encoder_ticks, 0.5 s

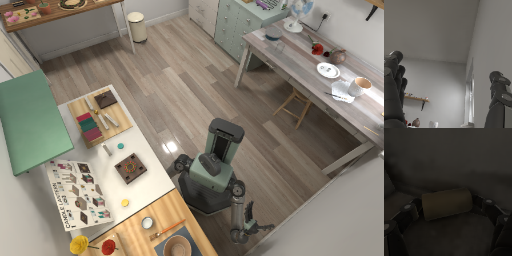R joints 25 26 12 53 -13 -8 99, 770 -583 124, 92 -23 -30, -21 -97 12, 73, tips 0 -49 145, 23 102 129, 0 42 146, -23 102 129. L joints 50 20 2 125 25 27 -43, 293 356 906, -46 7 89, 40 91 14, 126, tips 0 76 145, 23 -74 147, 0 -74 147, -23 -74 147. Torso joints 19. Base. Camera 657 79 2105, -49 -21 -84, -44 90 3
2336,2339,2179,2648,1905,1952,3173,73,0,-49,145,23,102,129,0,42,146,-23,102,129,2621,2281,2076,3465,2327,2361,1562,126,0,76,145,23,-74,147,0,-74,147,-23,-74,147,19,0,0,2048

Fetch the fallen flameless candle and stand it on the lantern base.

2325,2337,2183,2666,1905,1944,3176,56,0,-46,145,23,98,132,0,36,146,-23,96,134,2621,2281,2076,3465,2327,2361,1562,126,0,76,145,23,-74,147,0,-74,147,-23,-74,147,19,0,0,2048
